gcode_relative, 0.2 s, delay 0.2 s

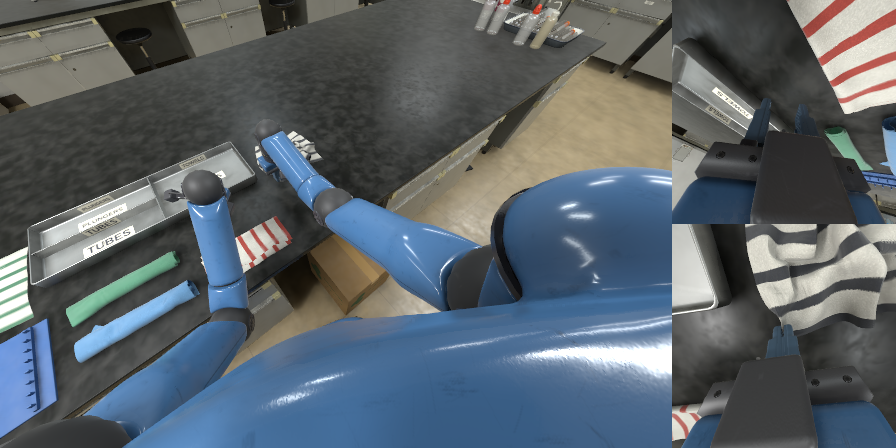R 730 -34 808, 19 5 -98, 32 -95 1, 2. L 571 165 883, 39 19 -90, -80 55 -24, 37. Base. Head -21 59. Camera 94 -25 1450, 48 -19 -86, -36 -93 0

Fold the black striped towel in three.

T1 G91 G1 X-25.0 Y-12.5 Z4.9 A0.5 B-1.3 C2.3 S1.5
